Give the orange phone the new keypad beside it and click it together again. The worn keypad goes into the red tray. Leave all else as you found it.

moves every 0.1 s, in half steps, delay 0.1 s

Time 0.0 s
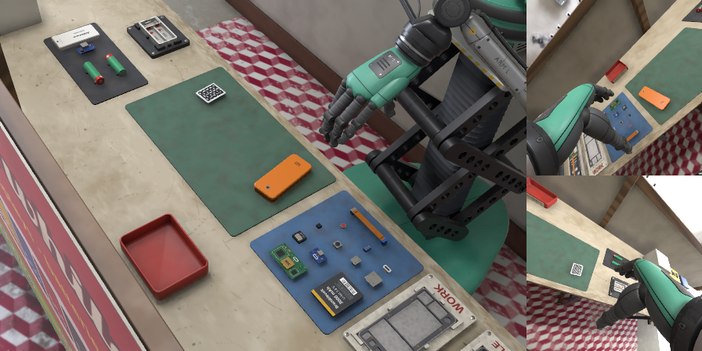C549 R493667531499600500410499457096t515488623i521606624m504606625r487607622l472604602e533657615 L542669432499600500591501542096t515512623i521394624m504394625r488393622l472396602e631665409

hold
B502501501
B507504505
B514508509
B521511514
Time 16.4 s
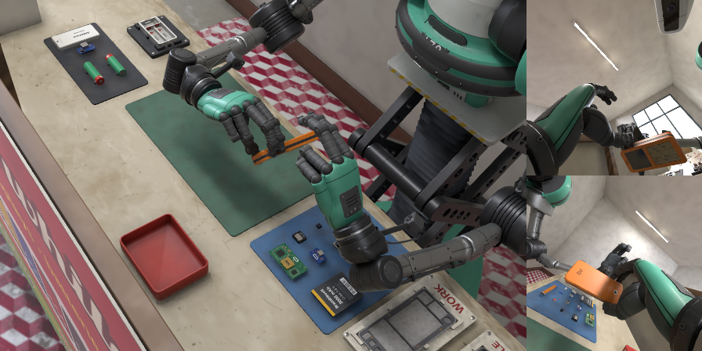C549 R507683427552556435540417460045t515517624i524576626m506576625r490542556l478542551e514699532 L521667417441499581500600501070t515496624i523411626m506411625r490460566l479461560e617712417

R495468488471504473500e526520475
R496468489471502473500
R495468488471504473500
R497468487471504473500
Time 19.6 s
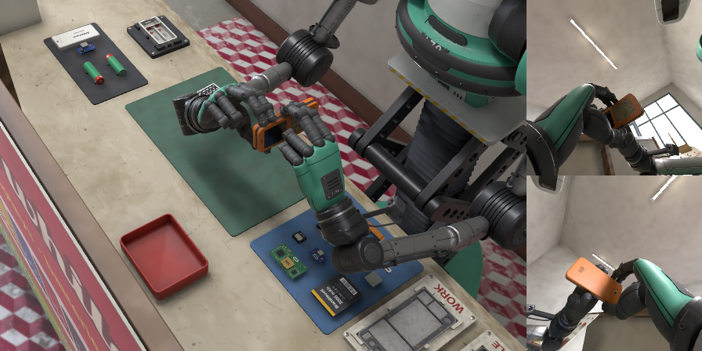C549 R505667421559499419501400502045t517516624i523576625m506575625r490543556l478542551e528707518 L515667424441500581501600500047t515484624i524421626m506422626r490460567l478461560e613712419

Rt500518497m500493499 Lt500495499i500502499m500504498r500500499l501500499
Lt501488498i499505499m500507498r500500497l501500497
Lt502481497i499508499m500509498
Lt502483497i499508499r500500497l501500497
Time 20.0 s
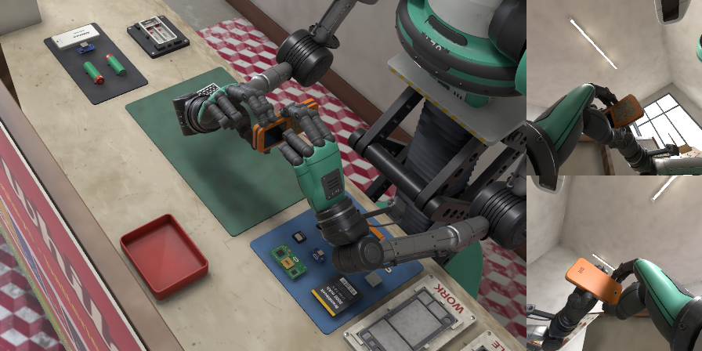C549 R505667421559499419501400502045t516516624i523576625m506576625r490543556l478542551e528707518 L515667424441500581501600500046t515484624i524423625m506423625r490460565l479461559e613712419

Lt502482497i499509499m500510498r500500497l501500497
Lr500500497
Lr500500497l500500498
Lr500500497l500500498
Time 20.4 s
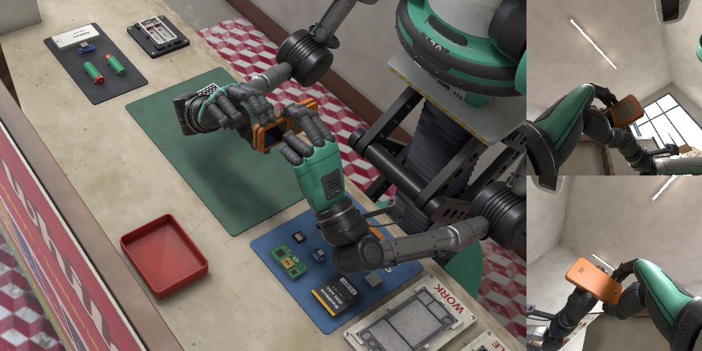C549 R505667421559499419501400502045t516516624i523576625m507576625r490543556l478542551e528707518 L515667424441500581500600500044t515483624i523424626m506424625r490460562l479461555e613712419

Rt501514498i500494499m500494498
Rt500505500i500498500m500498500 Lr500499497l500499498
Rt500499500i500501500m500501500
Rt500499500
Rt500499500i500502500m500502500 Lr499499499l500499499
Rt500498500i500503500m500503500
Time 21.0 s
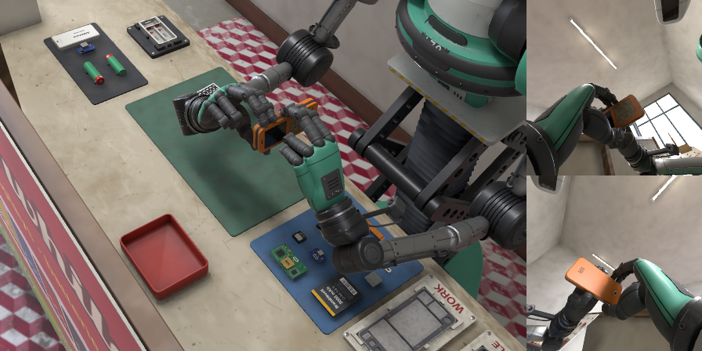C549 R505667421559499419501400502049t516514625i523577625m507577625r490543556l478542551e528707518 L515667424441500581500600500044t515483624i523424626m506424625r490460557l479460552e613712419

Rt500495500i500506500m500507500r500499501l500499501
Rt500494500i500506500m500507500r500497503 Lr500498499l500499499
Rt500496500r500498506l501498505
Rt500499500l501499503
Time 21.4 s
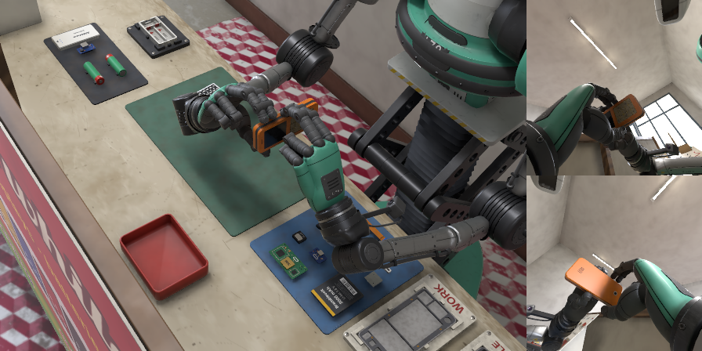C549 R505667421559499419501400502060t516509625i523583625m507584625r490541558l478541552e528707518 L515667424441500581501600500044t515483624i523424626m506424625r490458556l478458551e613712419

R500500503l501499506 L501500498497500500500
R490500515502500501500r500500502 L505504494493500496500
R480500530503500503500r500500502l500499504 L509510492489500491500
R475504539509500508500r500500502l500500502e479494537 L507518501483500486500
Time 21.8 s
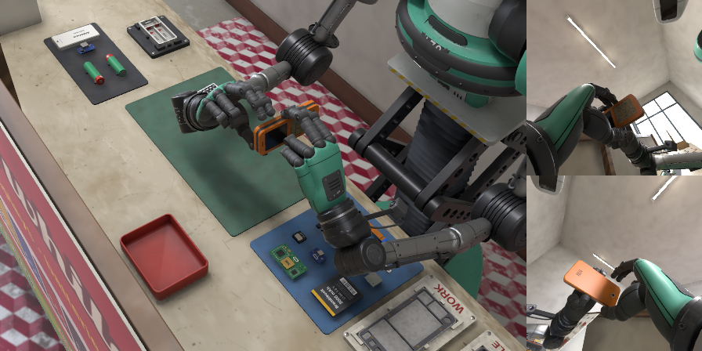C549 R504667423559500419501400501061t515509625i523584625m507585625r490540563l479539558e528707518 L516668423441504581502600496044t515483624i523424626m506424625r490457556l478458551e613712418

R477508543517500511500r500500502e472490547 L500526513475500480500
R478512545523500516500r500500502e468486554 L495530519472498477500
R478514545526500519500e467480556 L493530520470498477500
R478516545529500522500 L495532522470500477500
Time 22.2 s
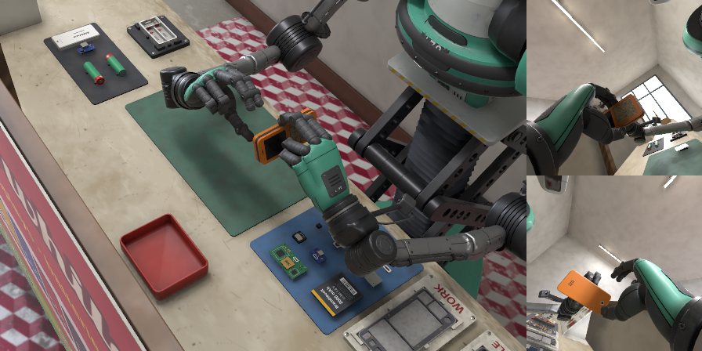C549 R499670432558516420511401488061t515509625i523584625m507585625r490540565l478539560e523705527 L515675426443526577517596480044t516483624i523424626m506424625r490457556l478458551e618710412

R478516545530500523500 L495532522471500476500e516478456
R480516543529500522500 L492532522471498476500
R481514544529500522500 L492532522470498477500
R481516544532500521500 L492532522470500477500
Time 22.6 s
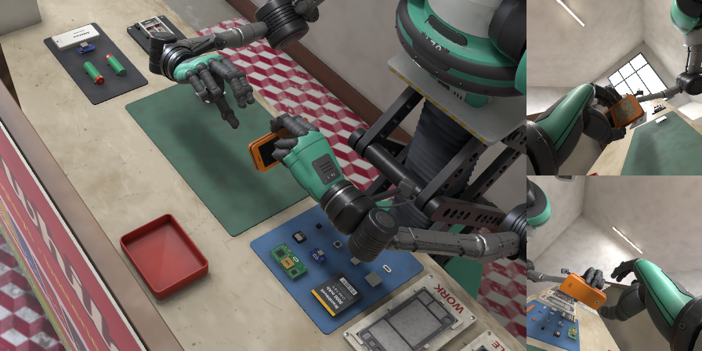C549 R495675441553541426526409468061t515509625i523584625m507585625r490540566l478539560e516700539 L514683430449552568533585460044t516483624i523424626m506424625r490457556l478458551e621706404

R480516543532500521500 L494532523471500476500
R481516541529500522500 L494532523471498476500
R481516541529500522500 L494532523470498477500
R483518543530500520500 L492532522470500477500
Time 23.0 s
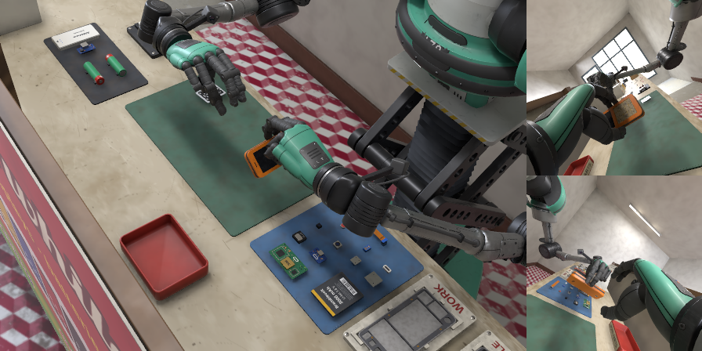C549 R490679451545564437539423449061t515509625i523584625m507585625r490540566l478539560e511693548 L513691435460574554547568443044t516483624i523424626m506424625r490457556l478458551e620701397

R483518543532500521500 L491532524470500477500
R483518543530500523500e480458533 L491532524471498476500t500482497i500508499
R482516540530500523500e483458530 L492532525471498476500
R484518541530500520500e485462527 L492534525470500477500
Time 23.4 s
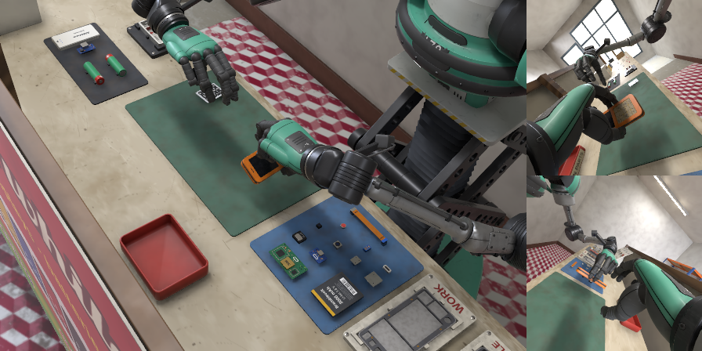C549 R486684460533582454549443434061t515509625i523584625m507585625r490540566l478539560e507685555 L511699439474589536557545431044t515483624i524424626m506424625r490457556l478458551e614696392

R484518541530500520500 L491534524470500477500
R484520541529500522500 L491536524470500477500
R482518540530500523500 L491534524471498478500
R482520540532498521500 L493534520474498481500
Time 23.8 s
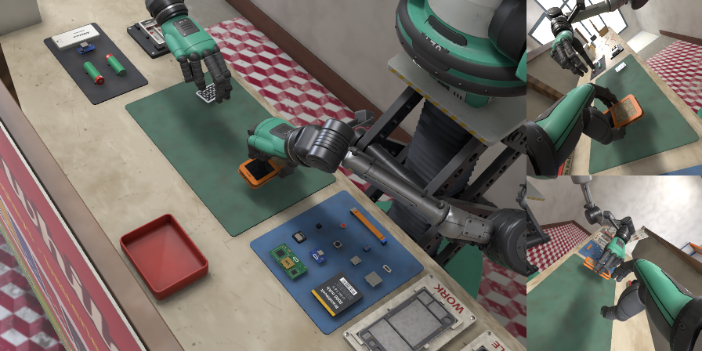C549 R482689469519594473556467424061t515509625i523584625m507585625r490540566l478539560e505678560 L510707443490598515563518424044t515483624i524424626m507424626r490457556l478458551e605692391

R484518538530500520500 L494530516482500485500
R484520538529500522500 L497528510488500490500
R485520537527500520500 L499526504
R491512524518500513500 L500516503
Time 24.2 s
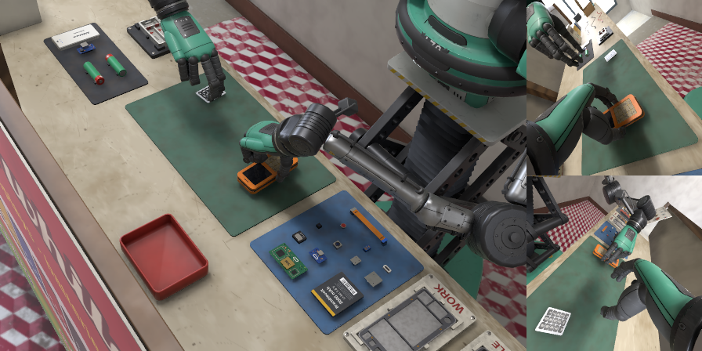C549 R477693478504600494559493420061t515509625i523584625m507585625r490540566l478539560e503672563 L509713445500600503564502424044t515483624i524424626m507424626r490457556l478458551e597690393

R497502510 L502504501500500500500
R499498502502500501500
hold
hold
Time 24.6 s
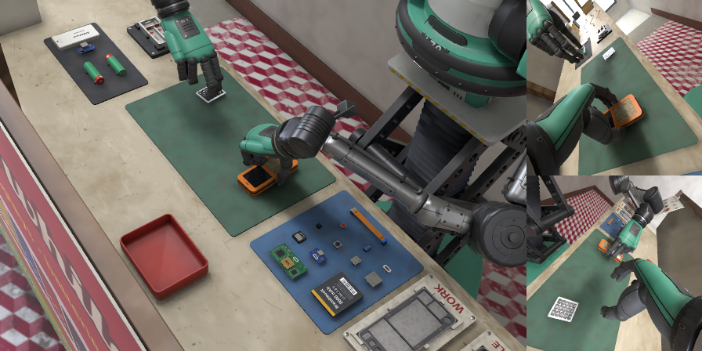C549 R476694481500600500559500419061t515509625i523584625m507585625r490540566l478539560e503671564 L509715446500600503565502424044t515483624i524424626m507424626r490457556l478458551e597690394

hold
hold
Lt502482497m499509498
L500498500
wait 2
L500500500
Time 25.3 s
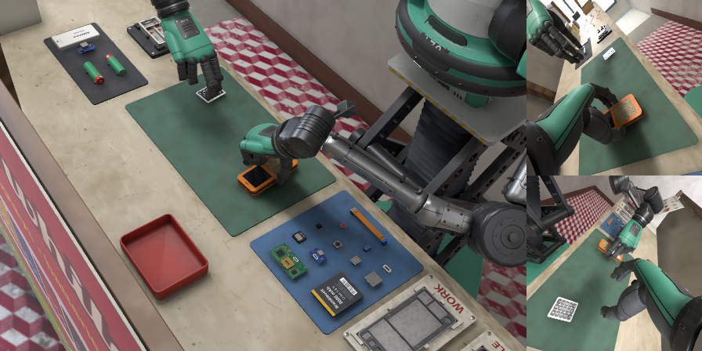C549 R476694481500600500559500419061t515509625i523584625m507585625r490540566l478539560e503671564 L509715446500600503565502424044t515483624i524424626m506424626r490457556l478458551e597690393

L500504500
L500508500
L501510498
L503510500
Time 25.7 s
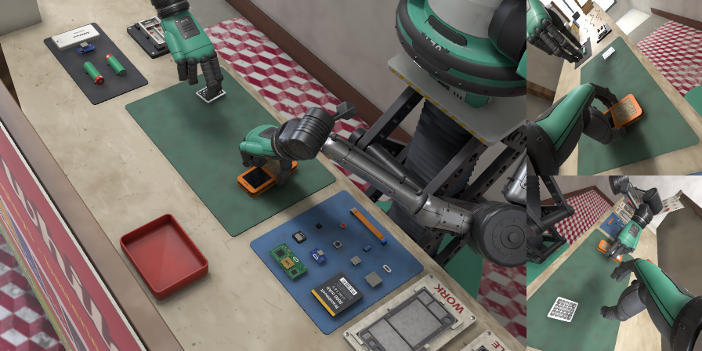C549 R476694481500600500559500419061t515509625i523584625m507585625r490540566l478539560e503671564 L509716446500600503564502424044t515483624i524424626m506424626r490457556l478458551e597691394

L502512501
L500498500
hold
L500500500
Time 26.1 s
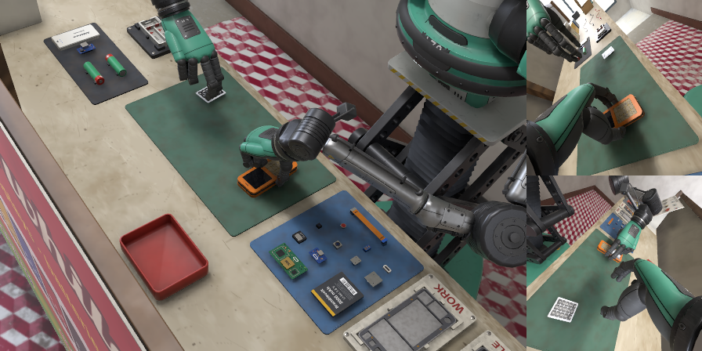C549 R477694481500600500559500419061t515509625i523584625m507585625r490540566l478539560e503671564 L509716446500600503564502424044t515483624i524424626m506424626r490457556l478458551e598691394

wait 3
Lt501490499i499505499m500505499
Lt500499500i500501500m500501500
Lt500501500i500499500m500499500
Lt500501500i500498500m500498500
Lt500502500i500498500m500498500
Lt500502500i500497500m500497500
Lt500504500i500496500m500496500
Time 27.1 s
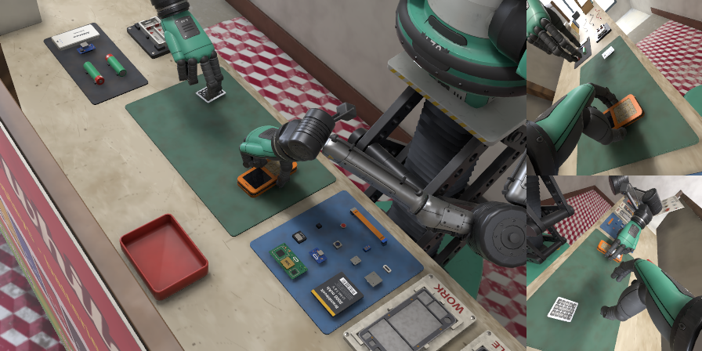C549 R476694481500600500559500419061t515509625i523584625m507585625r490540566l478539560e503671564 L509716446500600503565502424049t515486624i524421626m506422626r490457556l478458551e598691394

Lt500502500r500501502l500501501
Li500499500r500503503l501503503
Lr500502506l500501504
L500498500497500497500r500501504l500501503
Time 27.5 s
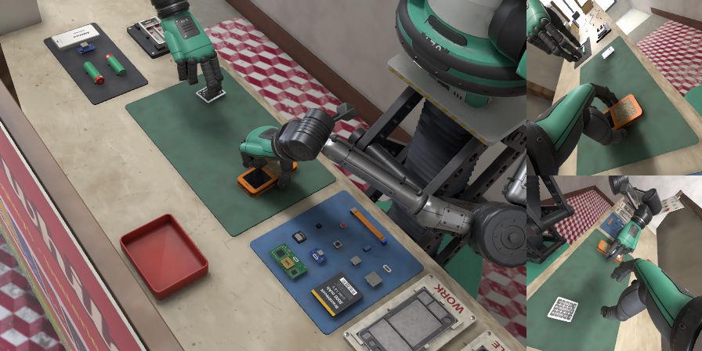C549 R476694481500600500559500419061t515509625i523584625m507585625r490540566l478539560e503671564 L509716446500600503565502424055t515488624i524418626m506418626r490459558l478460553e598691394

L498498499491500495500l501501506
L497498500486500491500t500499500r500500502
L497498500485500490500r500500502
L497498500486500491500m500501500r500500502
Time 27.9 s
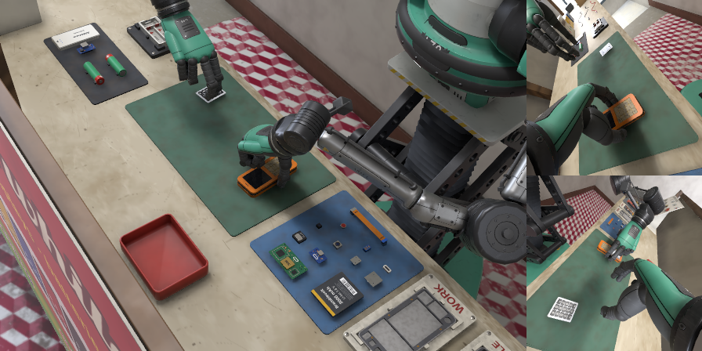C549 R476694481500600500559500419061t515509625i523584625m507585625r490540566l478539560e503671564 L509716445504600496564494424055t515488624i524418626m506418626r490460563l479461559e595689394

Lr500500502
Lr500500502
Lr500500502
hold
Lt500495500i500505500m500506500
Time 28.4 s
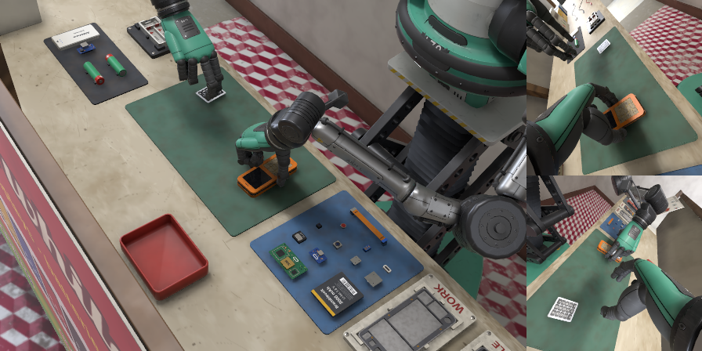C549 R476694481500600500559500419061t515509625i523584625m507585625r490540566l478539560e503671564 L509715445507599492564489424054t515488624i524418626m506418626r490460565l479461559e592687395

Lt500489500i500511500m500511500
L501500498t500488500i500512500m500512500
Lt500494499i499502499m500503499
Lt502479495i498506498m500508496r500500498l500499498
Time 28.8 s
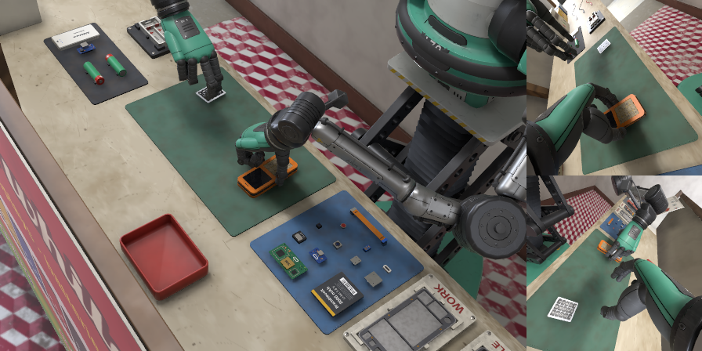C549 R476694481500600500559500419061t515509625i523584625m507585625r490540566l478539560e503671564 L509715445507599492564489424045t515485625i525424626m506424626r490460566l479461559e592687395

Lt503465489i498513496m499514494r500500497l500500497
Lt504463488i498517496m499517494l501500497
L499496502t503463488i498520496m499520494r500500497l501500497
L499496502r500500497
